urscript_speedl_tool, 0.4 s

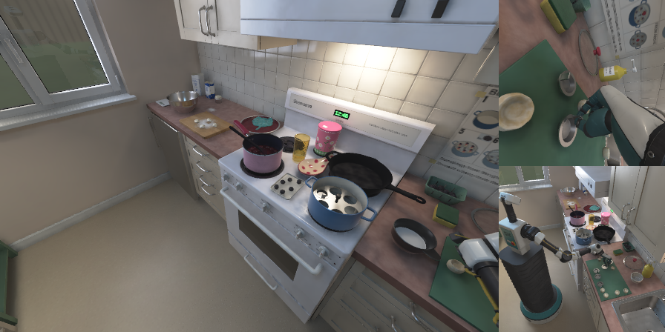R 754 611 232, 28 87 -41, 82 0 58, 0, tips 15 40 124, 16 54 125, 7 44 71, -10 40 62, -21 40 56. Base. Head 2 38. Camera 1564, 0 62 79, 100 0 0

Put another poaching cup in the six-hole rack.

speedl(in_tool([-0.009, -0.002, -0.017, 0.00, 0.00, 0.00]), a=5)
rq_move(255)
set_thumb([0.000, 0.000, 0.000])
set_index([0.000, 0.000, 0.000])
set_middle([0.000, 0.000, -0.007])
set_ring([0.000, 0.000, -0.007])
set_little([-0.001, 0.000, -0.004])
set_base([0.000, 0.000, 0.000])
set_head([0.00, 0.00])
